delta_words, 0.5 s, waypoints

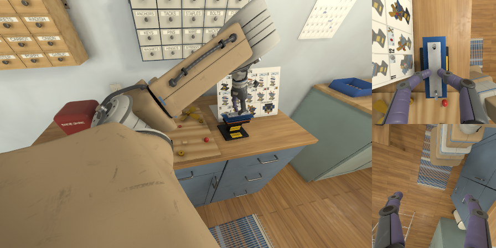R 327 265 -132, 0 100 0, -42 0 91, 126, tips 0 -74 146, 0 74 147. L 262 373 508, 25 97 5, 22 -1 -98, 11, tips 0 15 145, 0 -13 146. Base. Head 65 42. Camera 520, 0 67 74, 100 0 0

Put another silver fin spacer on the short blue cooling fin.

R right 0 L down 8 tipaway 0 close 11t500496497i500510495 B500500500
